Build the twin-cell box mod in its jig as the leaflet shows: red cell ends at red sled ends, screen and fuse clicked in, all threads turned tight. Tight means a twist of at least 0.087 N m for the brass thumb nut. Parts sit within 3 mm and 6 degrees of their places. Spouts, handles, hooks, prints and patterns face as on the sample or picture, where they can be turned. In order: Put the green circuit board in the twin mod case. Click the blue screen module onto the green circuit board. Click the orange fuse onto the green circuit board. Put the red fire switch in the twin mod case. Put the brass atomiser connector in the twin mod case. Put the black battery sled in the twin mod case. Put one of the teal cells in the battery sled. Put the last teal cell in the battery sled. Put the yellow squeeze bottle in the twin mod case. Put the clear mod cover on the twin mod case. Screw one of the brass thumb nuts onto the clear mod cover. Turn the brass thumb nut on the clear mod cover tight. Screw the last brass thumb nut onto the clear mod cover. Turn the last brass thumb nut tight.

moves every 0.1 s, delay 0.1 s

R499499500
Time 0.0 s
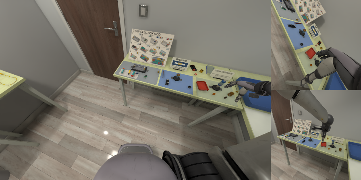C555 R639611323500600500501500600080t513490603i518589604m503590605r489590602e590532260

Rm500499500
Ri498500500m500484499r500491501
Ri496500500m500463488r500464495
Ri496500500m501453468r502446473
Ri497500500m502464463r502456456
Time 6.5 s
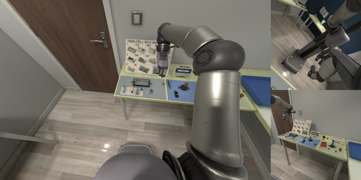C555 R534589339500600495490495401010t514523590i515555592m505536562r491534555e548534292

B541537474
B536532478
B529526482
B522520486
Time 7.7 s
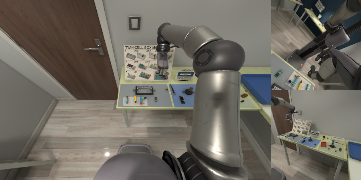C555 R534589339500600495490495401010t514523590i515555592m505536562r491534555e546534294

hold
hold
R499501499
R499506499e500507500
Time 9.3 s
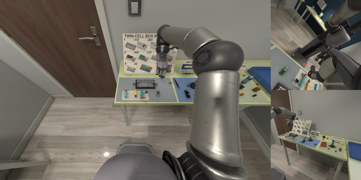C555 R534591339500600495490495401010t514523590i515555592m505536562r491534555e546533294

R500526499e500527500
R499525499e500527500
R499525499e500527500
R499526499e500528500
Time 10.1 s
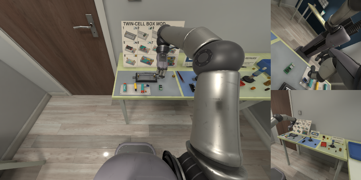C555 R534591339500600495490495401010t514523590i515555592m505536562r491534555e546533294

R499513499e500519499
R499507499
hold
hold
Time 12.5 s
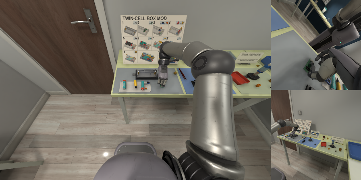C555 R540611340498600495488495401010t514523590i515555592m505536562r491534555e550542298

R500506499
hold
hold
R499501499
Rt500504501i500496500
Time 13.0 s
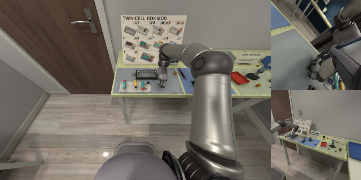C555 R540613340499600495488495401010t514523590i515555592m505536562r491534555e550543299

Ri500495500
Ri500495500
Rt500503500i500500499
Rt500498500i500499500
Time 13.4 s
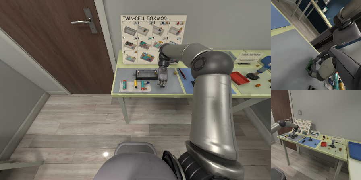C555 R540613340499600495488495401005t514527591i515552592m505536562r491534555e550543299

Rt501500499i501496498m500500499
R499501499500499500500t501500499i501495498m500500497r500500498
Rt501502499
Rt500503499i500497499m500500497r500500498
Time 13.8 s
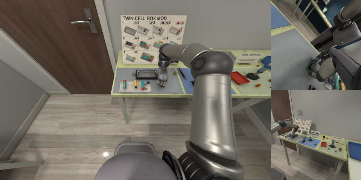C555 R540613340499600495489495401003t515527589i516549590m505536560r491534554e550543299

Rt500503500i500497500m500500497r500500498
Rt500503499i500496499r500500498
Rt501504499i501495498m500500497r500500498
R499498500t501505499i501495498r500500498
R499493500t500505499m500500497r500500498
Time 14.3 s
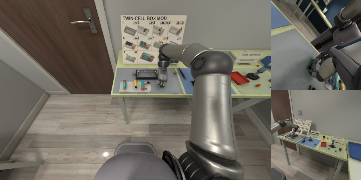C555 R540613340499600495489495401001t515528589i516548590m505536557r491534552e550543299

R499487500500502500500r500501498
R498482502500511499500t500506498i501494498m500501498r500501498
R497481504500522499500r500501498
R496484507500532499500
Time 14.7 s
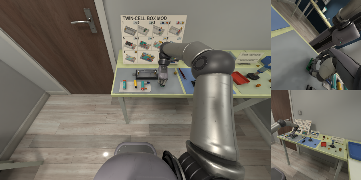C555 R540610340499600495486495401001t515529590i516548591m505537554r491535549e550542298

R495488508500538499500
R494491509499540499500i501494496r500501499
R494492509499541499500
R493492509499541499500e511489491
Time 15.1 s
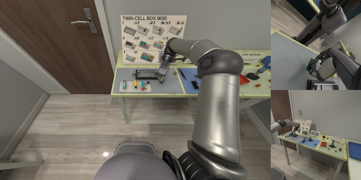C555 R538605343498600495447495415001t514529590i516547592m505537553r491535548e554541297

R493492509499541500500e511486488
R494493508499541500500
R494493509499541500500
R494492509499541499500
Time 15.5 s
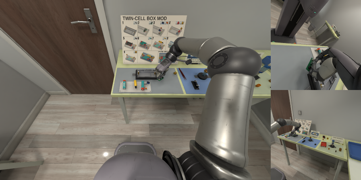C555 R536603346497600495413495450001t514529590i516547591m505537553r491536547e558537293

R494492509499540499500
R494492508499540500500
R494492508499540500500
R494492509499541500500e495476480
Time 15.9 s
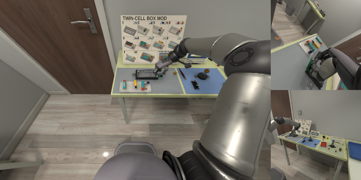C555 R534601349495600496400495496001t514529590i516547591m505537553r491536547e561530287

R493492509499541500500e490476481
R493492509499541500500e487477482
R494492509499540501500e484479482
R495492509499540501500
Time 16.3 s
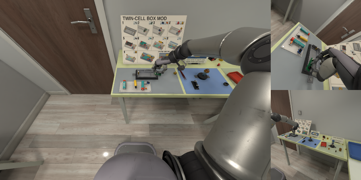C555 R532598353493600497410495544001t514529590i516547591m505537553r491536547e559522281

R494492509500540501500
R494492508500541500500
R493492508500541500500
R493492509499541501500
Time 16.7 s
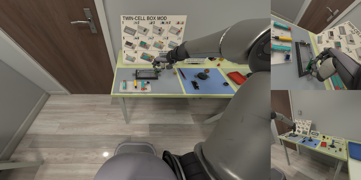C555 R530596356491600500441495581001t514529590i516547591m505537553r491536547e551516275

R493493509500540501500
R494493508500537501500
R495493507500533501500
R496495505500523501500
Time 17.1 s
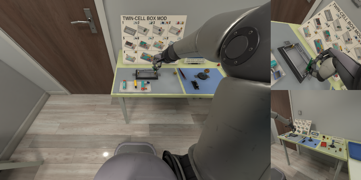C555 R529594359491600503485495599001t514529590i516547591m505537553r491536547e533512272

hold
hold
hold
hold
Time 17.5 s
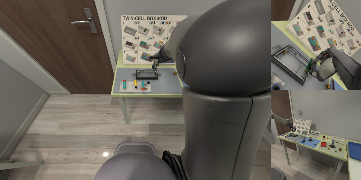C555 R528592361491599505505495600001t514529590i516547591m505537553r491536547e522514271

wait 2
R499499499
R499500499
R499506499
R500514499500500499500
R500525498500499499500
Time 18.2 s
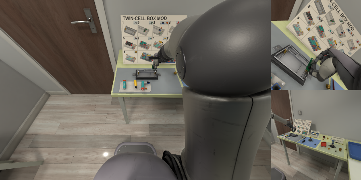C555 R528593361491599505505495600001t514529590i516547591m505537553r491536547e522514271

R501531498
R500530499
R500524499
R499514499
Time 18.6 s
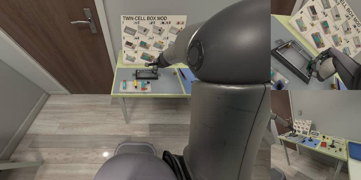C555 R528602360492600505504495600001t514529590i516547591m505537553r491536547e528515275

hold
hold
hold
hold
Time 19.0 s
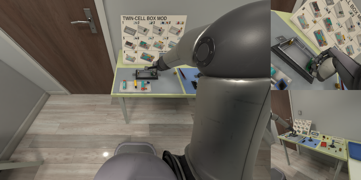C555 R528606360492600505504495600001t514529590i516547591m505537553r491536547e531516277

Rt502506498
hold
hold
R500501500501502499500
R501504500502503499500
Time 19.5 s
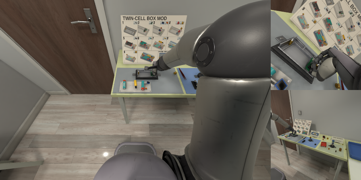C555 R528606360492600505504495600001t516529590i516547591m505537553r491536547e531516277

R500505501
R500504501
R499503502
R499503501
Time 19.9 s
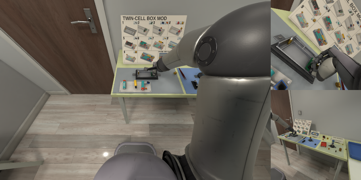C555 R528607361493599507507493600001t516529590i516547591m505537553r491536547e532517278

R500503500
R501502500500500499500
R500503500500500494500
R499504500500500489500
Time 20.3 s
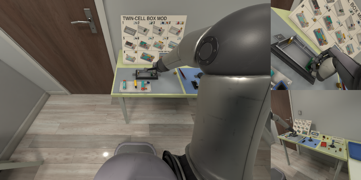C555 R529608361493599507507493600001t516528591i516547591m505537553r491536547e533517279

R497503500500500490500
hold
R498502500500500498500
hold
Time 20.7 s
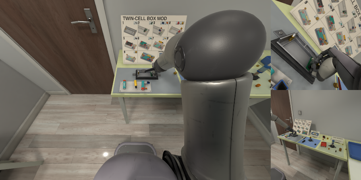C555 R529609361503600507506493600001t515529590i516548591m505537553r491536547e524518279

hold
R499501499t501505498i501495497
Rt500502499i500498499
Rt500499500i500501500
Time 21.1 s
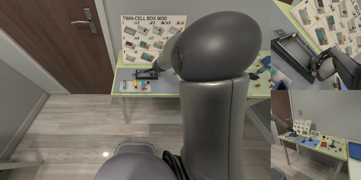C555 R529609361503600507506492600001t515529590i516548591m505537553r491536547e524518279

Rt500497500i500502500
Ri500503500
Rt500497501
Rt500497501
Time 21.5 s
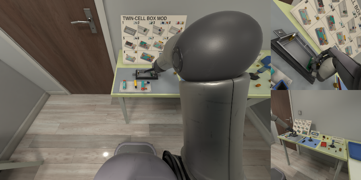C555 R529609361503600507506492600002t515528589i516549590m505537553r491536547e524518279

R499501499t500496501i499502501
Rt500496502
Rt500495502i499502501
Re503500501
Ri499503502
Rt500495503e504500501
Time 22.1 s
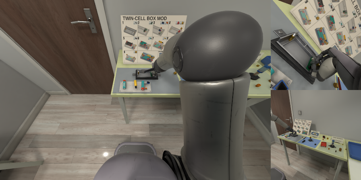C555 R529609361503600507506492600004t515527589i515550590m505537553r491536547e524518279

Rt500495503
R499500499t500494503e503499500
R499496499i500502502e503498498
R499489499499500500500e503495495
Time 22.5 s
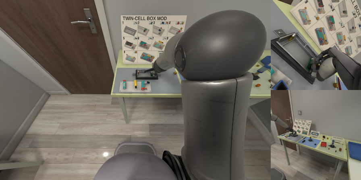C555 R529609361503600508506492600005t515527589i515551591m505537553r491536547e525518279

R501480498497500501500t500494502e506492491
R503472498496501502500t500497501i500501499m500500501r500500501e509490489
R505472500495501502500t500503499m500499504r500499504
R504476501495500502500t500505499i500500499m500500505
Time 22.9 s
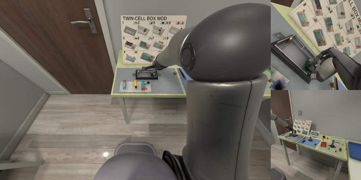C555 R529604361502600505506495600011t515521592i515553593m505537553r491536547e526516276

R502485500m500500505r500499505
Rm500500505r500499504
R500498499r500499504
Rm500500503
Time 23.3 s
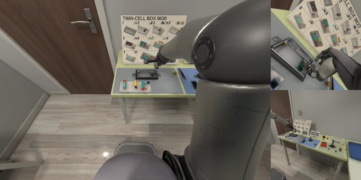C555 R530598361500600500506500600006t515526591i515553592m505537559r491535553e529514274

hold
Rm500500501
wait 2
R495505500500499500500t499504500i500495500
R490511500500498500500
R485521500500496500500t500504500
